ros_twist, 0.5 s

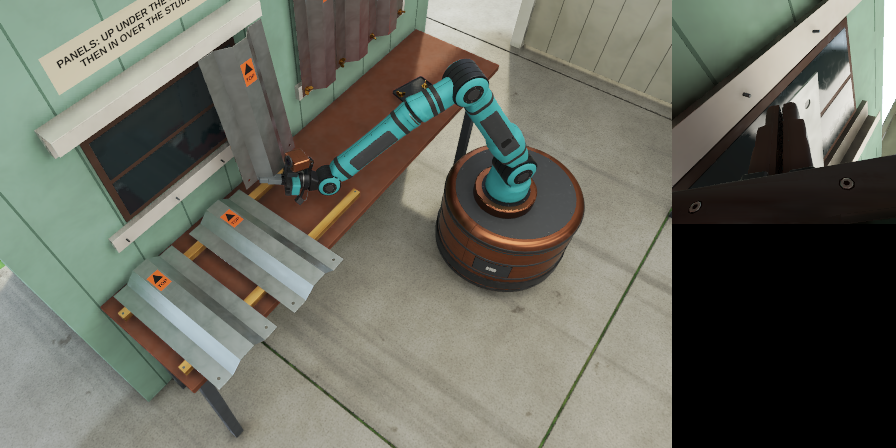R 1050 -127 908, 94 -26 22, 25 96 11, 2. Base. Camera 1250 1047 2289, -21 -54 -82, -92 40 -3

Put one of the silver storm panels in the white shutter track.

twist: {linear: {x: 0.021, y: -0.041, z: -0.008}, angular: {x: 0.06, y: 0.03, z: 0.01}}
gripper: {position: 0.000}
cmd_vel: {linear: {x: 0.000, y: 0.000}, angular: {z: 0.000}}
